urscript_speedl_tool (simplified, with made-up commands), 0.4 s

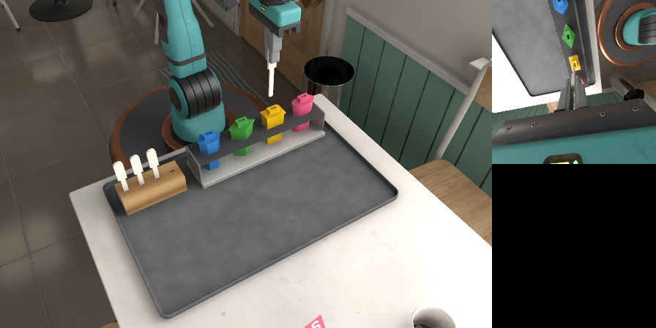R 44 510 772, -1 100 0, -49 0 87, 4. Camera 770, -1 73 68, 100 2 0

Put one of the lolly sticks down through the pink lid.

speedl(in_tool([-0.166, 0.001, 0.043, 0.00, 0.00, 0.00]), a=5)
rq_move(255)
